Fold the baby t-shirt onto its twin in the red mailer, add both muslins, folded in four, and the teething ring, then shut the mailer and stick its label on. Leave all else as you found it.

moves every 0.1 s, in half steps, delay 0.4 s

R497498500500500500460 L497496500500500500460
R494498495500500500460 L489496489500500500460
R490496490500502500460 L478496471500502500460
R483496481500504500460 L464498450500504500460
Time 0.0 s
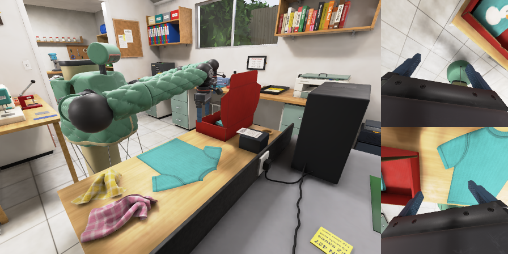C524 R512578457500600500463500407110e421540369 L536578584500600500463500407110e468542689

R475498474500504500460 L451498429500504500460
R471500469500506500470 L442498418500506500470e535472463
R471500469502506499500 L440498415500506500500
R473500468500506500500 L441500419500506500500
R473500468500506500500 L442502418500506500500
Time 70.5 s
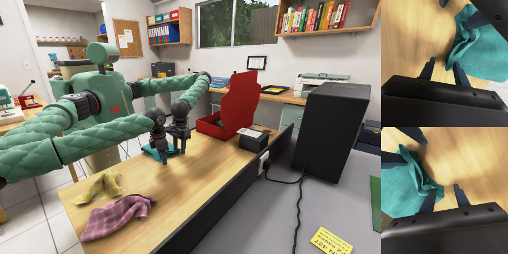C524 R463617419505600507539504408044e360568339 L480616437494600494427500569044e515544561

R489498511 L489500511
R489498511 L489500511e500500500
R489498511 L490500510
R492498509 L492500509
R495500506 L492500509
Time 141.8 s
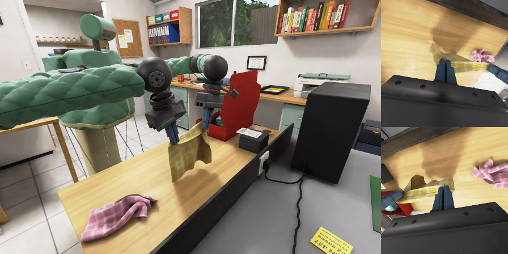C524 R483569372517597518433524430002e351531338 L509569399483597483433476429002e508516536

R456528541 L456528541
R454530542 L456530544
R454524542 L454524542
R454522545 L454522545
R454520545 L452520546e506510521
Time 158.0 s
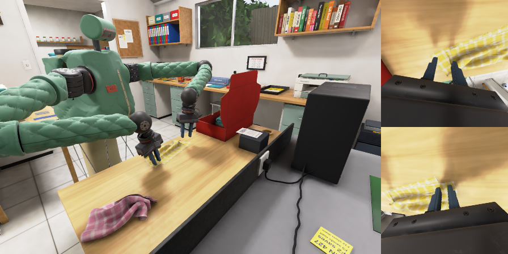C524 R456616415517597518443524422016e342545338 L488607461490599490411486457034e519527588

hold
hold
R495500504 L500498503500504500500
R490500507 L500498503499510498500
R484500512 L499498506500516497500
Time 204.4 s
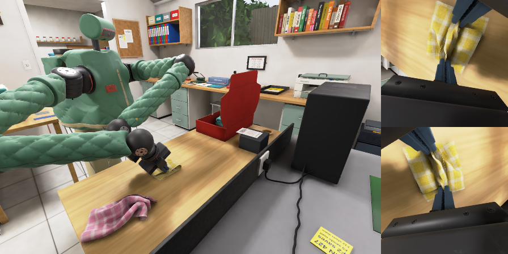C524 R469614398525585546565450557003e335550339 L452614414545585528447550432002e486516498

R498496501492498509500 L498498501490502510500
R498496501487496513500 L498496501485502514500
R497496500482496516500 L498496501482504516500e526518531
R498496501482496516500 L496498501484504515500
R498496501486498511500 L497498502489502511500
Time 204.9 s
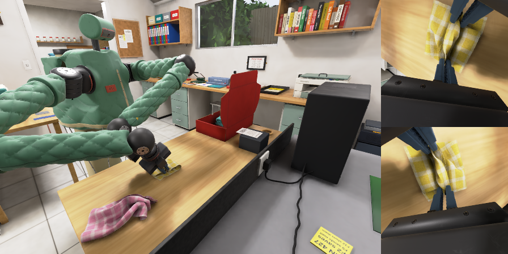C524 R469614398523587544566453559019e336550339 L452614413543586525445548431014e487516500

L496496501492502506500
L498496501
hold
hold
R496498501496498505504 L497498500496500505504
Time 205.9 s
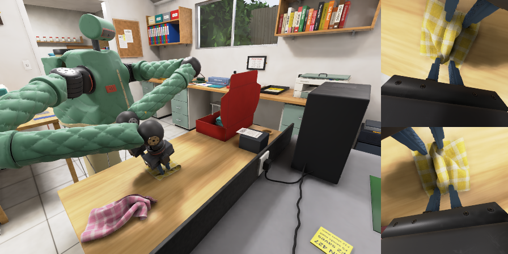C524 R468614397508595531569472567026e344550339 L451614413530595511437528427026e495519509

R481498485490498507500 L483498485490502507500
R483496488493498508500 L483498485492500506500
R486498491495498506500 L486500488492500506500
R490498493494498505500 L491498492494502505500
L496496498
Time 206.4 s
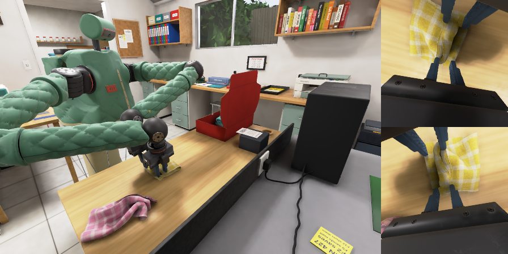C524 R464615394498598520570487571026e348548339 L448615409521598499433513427026e498524514

hold
hold
R498496501
hold
hold
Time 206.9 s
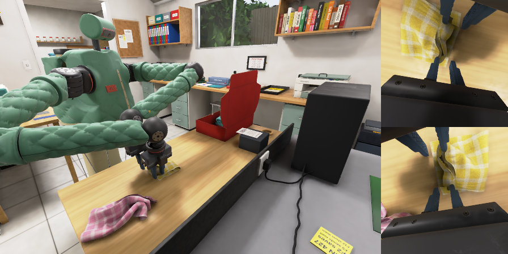C524 R462615391493599515569493572026e348547339 L446615406517598494432507427026e498526514

R496498498 L496496498498500501500
R491498494497500502500 L491496492497500502500
R486496488495500504500 L486498488496500505500
R483496485494500505500 L483498488496502505500
R483496485495498506500 L484498489495502504500
R486496488496498505500 L486496488494500505500
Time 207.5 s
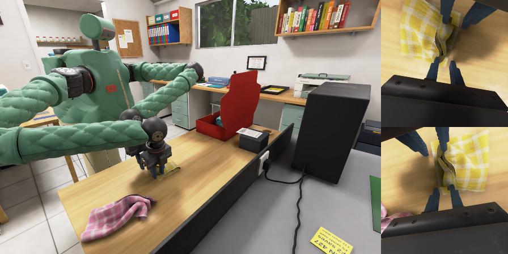C524 R462615391493599516569493572026e348547339 L446615406516598494432507427026e498526514

R488490491497500502500 L488492491
R490484493 L488486491498500501500
R491478494 L490478493
R492474496 L491474494
R495474496 L493476498
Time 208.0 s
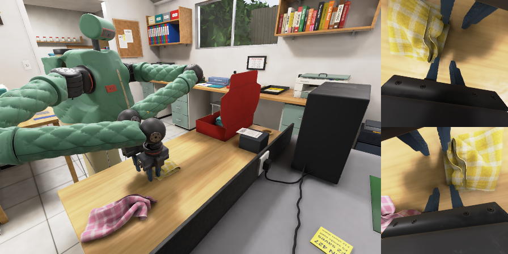C524 R458615387489599512568499573026e346547339 L442615402512599490432501427026e498529513

R497478500 L496482501e495492494
Re506498501 L498488501e492498493
hold
R498494501
hold
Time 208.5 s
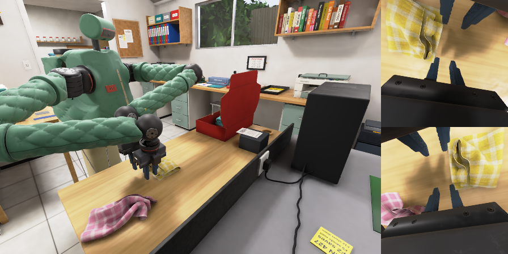C524 R456611385489599511569500573026e343545338 L440611400512599490431501427026e497528512

hold
hold
R504494509500500500520 L506494508500500500520
R512492519 L514492515
R519490528 L523490523
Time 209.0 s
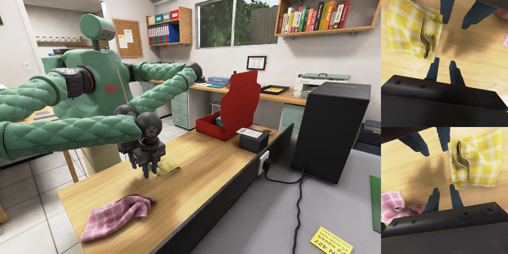C524 R456609385489599511569500573026e343544338 L440610400512599490431501427026e497526511

R523492533 L527492525
R524496535 L528496524
R521502531 L521502521
R515508526 L516508518
R508512517 L511512511
R503516508 L505516506
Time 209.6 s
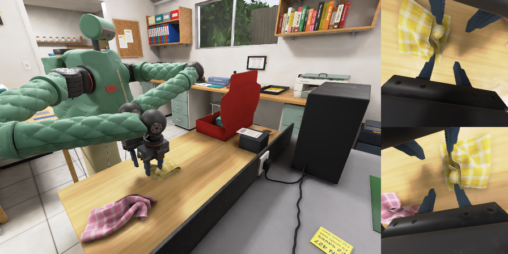C524 R459608390488599511569500573046e348545339 L444609404512599490431501427046e500526516

R501518504 L501518504e497516492
R500516503 L498518504e495514494
R500510503e508508501 L497512502
R498506501 L497508502
hold
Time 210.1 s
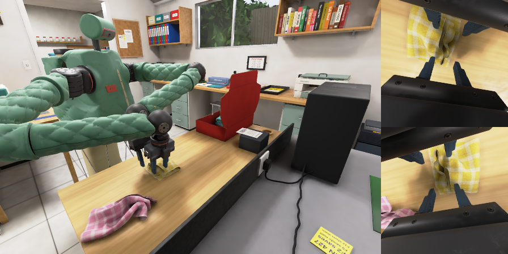C524 R463611395489599511569500573046e354547339 L449612407512599490431501427046e502527520

hold
hold
R500498503500500500497 L500496503500500500497
hold
hold
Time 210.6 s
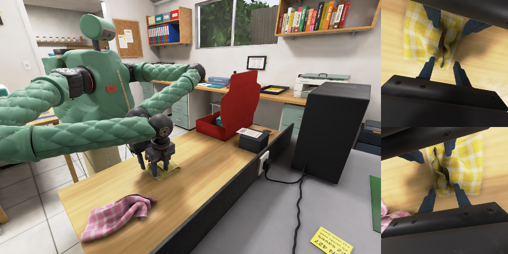C524 R463614395489599511569500573046e354547340 L449615407512599490432501427046e502528520

R497496502500500500497 L498498501499500498497
hold
R500496503499500498497 L500496503500500500497
L500496503
R500496503500500500497 L500496503500500500497
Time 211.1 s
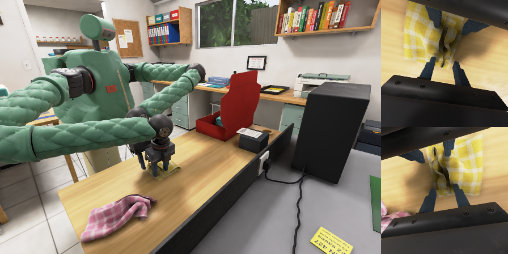C524 R463615395488599511569500573040e354547340 L449615407512599490432501427040e502528520

hold
R498496501500500500497 L498498501500500500497
hold
R500496503500500500497 L500496503500500500497
L500496503
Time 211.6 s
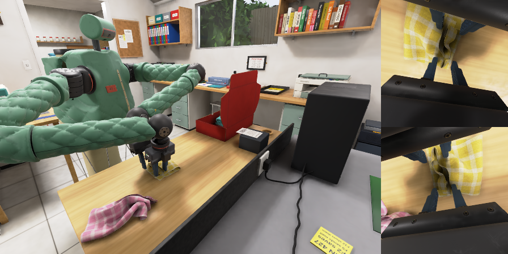C524 R463614395489599511569500573034e354547339 L449615407512599490431501427034e502528520

R500498503498500501497 L500496503498500501497
hold
R498496501500500500497 L500496503499500498497
R498496501 L497498502
R497496502500500500497 L497498502500500500497
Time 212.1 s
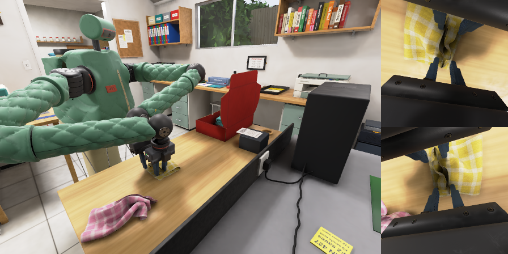C524 R463614395489599511569500573025e354547340 L449615407512599490431501427025e502528520

hold
R500496503500500500497 L500496503500500500497
hold
R500496503499500498497 L498496501500500500497
hold
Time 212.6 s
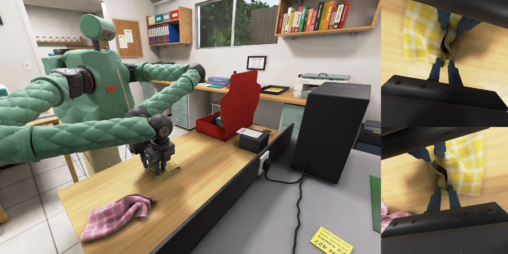C524 R463614395488599511569500573019e354547340 L448615407512599490431500427019e502528520

R500498503500500500497 L500496503500500500497
hold
R498496501500500500497 L500498503500500500497
R498496501 L498498501
R498496501500500500497 L498496501500500500497
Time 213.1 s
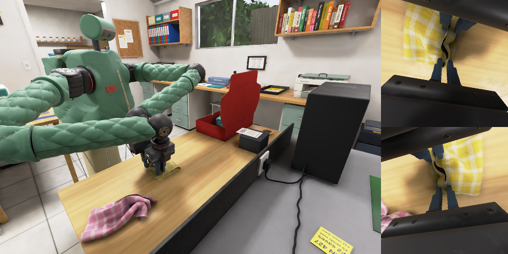C524 R463614395489599511569500573010e354547339 L449615407512599490431501427010e502528520

hold
hold
hold
hold
R500496503500500500507 L498498504499500498507
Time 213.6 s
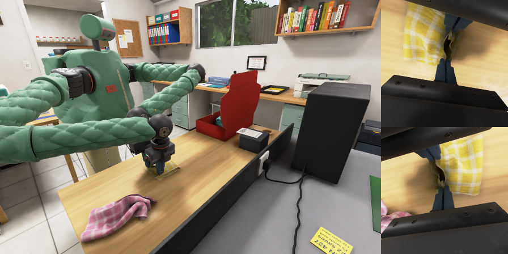C524 R463614395489599511569500573002e354548339 L449615407512599490431501427002e502528520

hold
hold
hold
L498496501
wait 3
R498492501504500495500 L500492503505500496500
R497486500508502491500 L497488502510498493500
R496482495515504486500 L494484502515496486500
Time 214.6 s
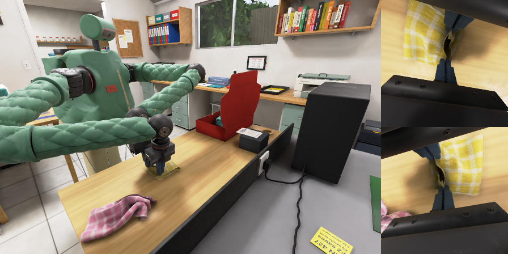C524 R463614395489599511569500573002e354548340 L448615407512599490431501427002e502528520

R498482494518504481500 L494482502518496481500
R497484492521504479500 L494484502521496479500
R495490494521504479500 L492490503523496477500
R495496494524506479500 L490496500524494479500
R496498491524506479500 L486500498523494480500e446486433
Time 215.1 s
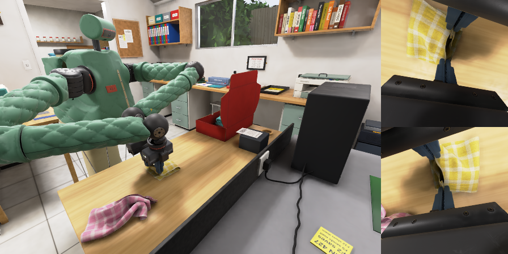C524 R463612394496598519570489571002e349547339 L448613407519598498433511426002e499525515

R496500491521506479500 L488500497521494479500e443490433
R497502492521504479500 L487500500521496479500
R498506494521506479500 L488504501523496480500
R500508493521506479500 L491506502521496481500
R501506494517504482500 L491506502519496485500
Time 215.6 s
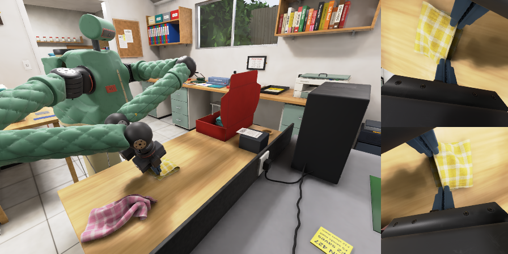C524 R462611391515591538568463563002e334547339 L446612406537591518441538429002e488518500

R502504496512504486500 L492504503514496489500e469534466
L495502506e485536481
hold
hold
R502496499
